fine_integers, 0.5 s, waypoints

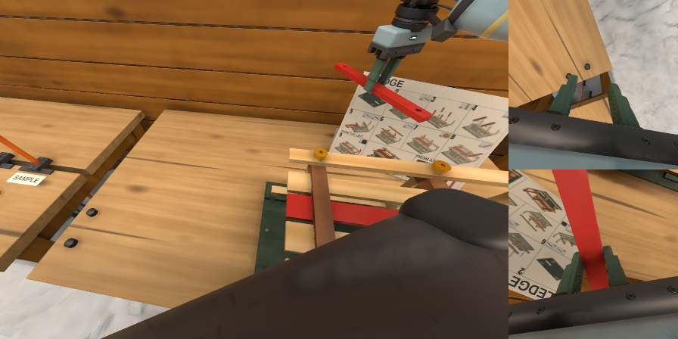R 514 -479 296, -1 0 -100, -1 100 0, 29. L 421 385 312, 0 0 -100, -42 91 0, 44. Base. Head -20 52. Camera 197 -25 514, 58 -21 -79, -34 -94 0
51442,-47919,29551,106,-31348,-65,2932,42133,38501,31172,-6801,30667,30,4444,0,0,0,-3477,9081

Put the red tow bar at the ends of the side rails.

51185,-48008,29594,108,-31411,-8,0,41953,38428,31267,-6796,30650,36,4444,-6511,145,-1947,-3480,9080
